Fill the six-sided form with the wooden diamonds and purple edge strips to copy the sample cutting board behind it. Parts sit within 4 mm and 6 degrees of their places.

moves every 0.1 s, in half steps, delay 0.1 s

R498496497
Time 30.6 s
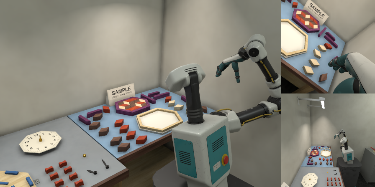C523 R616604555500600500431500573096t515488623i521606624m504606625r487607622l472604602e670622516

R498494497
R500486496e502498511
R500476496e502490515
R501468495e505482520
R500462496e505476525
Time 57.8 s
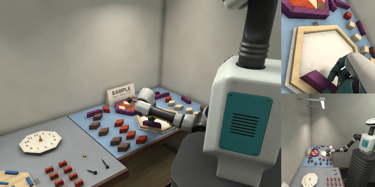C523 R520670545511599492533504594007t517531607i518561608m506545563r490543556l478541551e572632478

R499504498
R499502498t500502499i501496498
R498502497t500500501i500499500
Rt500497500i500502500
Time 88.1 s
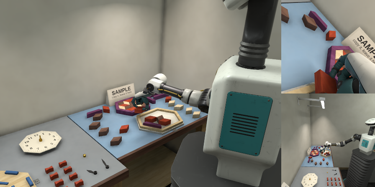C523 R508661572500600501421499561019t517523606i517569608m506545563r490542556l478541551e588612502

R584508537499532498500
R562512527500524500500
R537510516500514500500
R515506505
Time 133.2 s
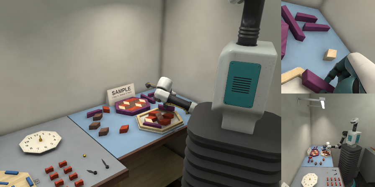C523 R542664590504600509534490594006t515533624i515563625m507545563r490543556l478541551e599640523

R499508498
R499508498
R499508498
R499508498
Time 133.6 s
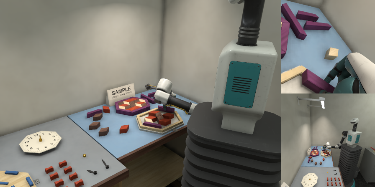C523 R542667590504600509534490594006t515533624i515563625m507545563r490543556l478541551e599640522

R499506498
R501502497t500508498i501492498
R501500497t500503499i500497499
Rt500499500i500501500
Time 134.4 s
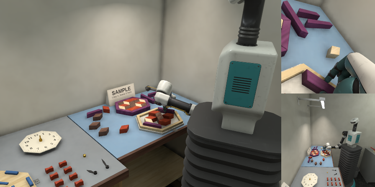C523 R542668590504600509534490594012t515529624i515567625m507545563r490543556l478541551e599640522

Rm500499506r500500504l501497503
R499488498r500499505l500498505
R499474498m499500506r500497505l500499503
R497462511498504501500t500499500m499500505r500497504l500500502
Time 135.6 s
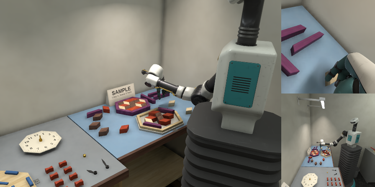C523 R536660619498600497565503576015t515526624i515568625m506543574r490540566l479539559e580624549

R499500510
hold
R501496497502500499500
hold
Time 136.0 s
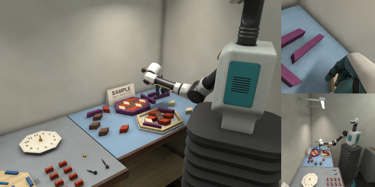C523 R536661622497600497568504574015t515526624i515568625m506543574r490540566l479539559e579623550

hold
hold
B507499500
B517498501
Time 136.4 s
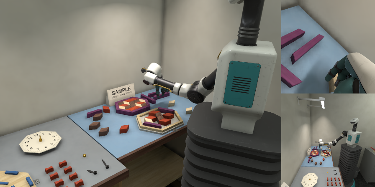C523 R536661622498600497568504574015t515526624i515568625m506543574r490540566l479539559e578623550

B528498501
B535498501
B537497501
R496498498 B533497502
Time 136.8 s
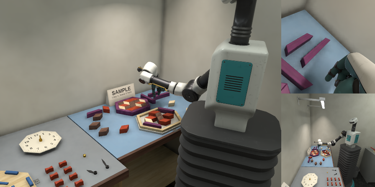C523 R525661627498600497567504574015t515526624i515568625m506543574r490540566l479539559e565623556

B524498501
B513499501
hold
hold
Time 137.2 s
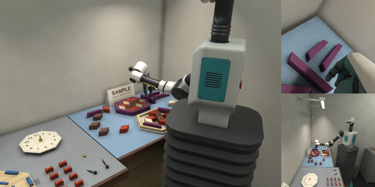C523 R516661631498600497567503574015t515526624i515568625m506543574r490540566l479539559e561624559

hold
hold
hold
hold
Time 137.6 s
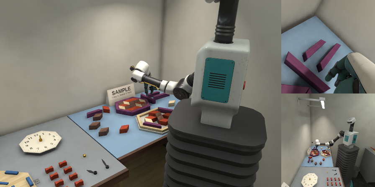C523 R517660630497600497567504574015t515526624i515568625m506543574r490540566l479539559e560623558

hold
hold
hold
R500494512498506501500t501499500i500501500
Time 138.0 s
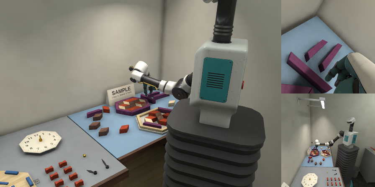C523 R517661630498600497567504574015t515526624i515568625m506543574r490540566l479539559e560623558

R497494527498510504500
R496502541496514505500t500499500
R497512543496516505500
R500512535498514504500
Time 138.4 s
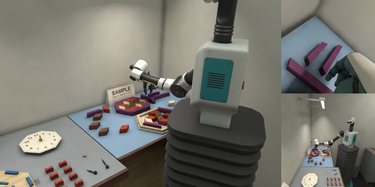C523 R516662637495600495572507569016t515525624i515569625m506543574r490540566l479539559e554617563

R500510521499510503500
R501504506
hold
R501494497
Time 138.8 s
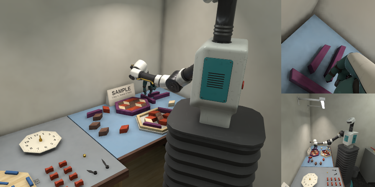C523 R516664641493600494576509564016t515525624i515569625m506543574r490540566l479539559e551614564

hold
hold
R499508498
R498520497
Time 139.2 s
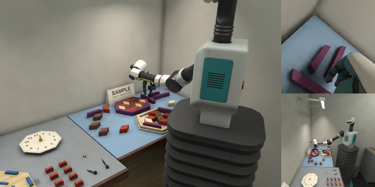C523 R515665641493600494576509564016t515525624i515569625m506543574r490540566l479539559e551614564

R498530497
R501532497t500505500i500495500
R501522497
R502510496i500495500
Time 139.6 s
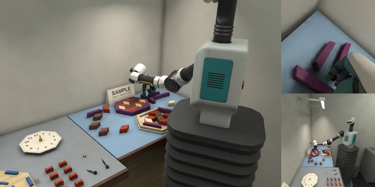C523 R515671641494600494576509564012t515528624i516566626m506543574r490540566l479539559e549614563

Rt500504500i500495500
R502498496t500503500i500495500
Rt500504500i500494500
Rt500501499i500497499
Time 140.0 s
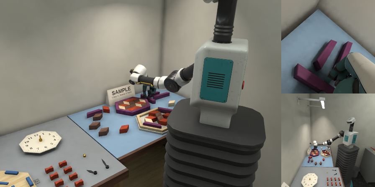C523 R515672641493600494576509564008t515530625i515562626m506543574r490540566l479539559e549614563

Rt501506498i501494498m500500499r500501499l500500499
Rt501511497i502490496m500500497r500500497l500500497
Rt501512497i502490497l501500497
R501486497t501512497i502489497m500500497r500500497
R501470497m500500497r500500497l501501498
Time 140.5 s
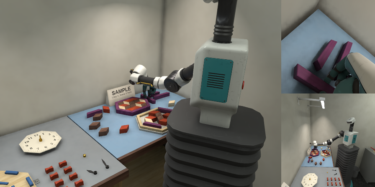C523 R515672641493600494576509564006t515531624i516561625m506543572r490540563l479539557e549614563

R502454496m500500497r500500497l501500498
R502444496500498500500i501489496m500500497r500500497l500500498
R504446491500494500500m500500497r500500497l500500498
R503454485500490500500
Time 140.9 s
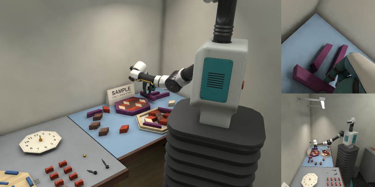C523 R515663641493600494576509565006t515531624i516561626m506544568r491540560l479539554e552615564

R504466470500480500500m500500497r500501497l500501498
R503474454500466500500
R503482438500454500500m500500497
R504486428500446500500
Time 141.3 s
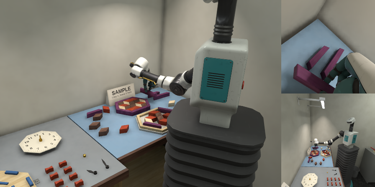C523 R515657633495600493559508580006t515531624i516561625m506544565r491541557l479540552e562622561

R504488424500440500500m500501498r499501499l500501499
R505490421498438501500
R503492422498440501500
R503496422500440500500r500502499
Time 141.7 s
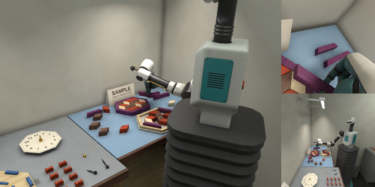C523 R516656619498600492526508596007t515531624i516561625m506545563r490541556l478541551e578630556

R500498421500438500500
R500498421498438501500
R502500420498440501500
R503502422498440501500
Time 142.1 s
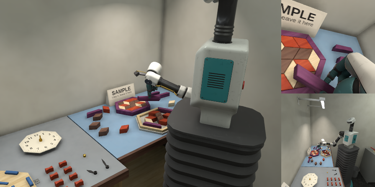C523 R517656601502600492478508597007t515531624i516561625m506545563r490543556l478541551e591633550

R501506423498442501500
R502508427500444500500
R501512437500454500500
R498514453498464501500
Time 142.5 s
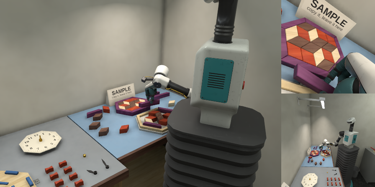C523 R518658588505600493446508584007t515531624i516561625m506545563r490543556l478541551e601634544

R497514471498478501500
R498508489
R500504496
R499500498
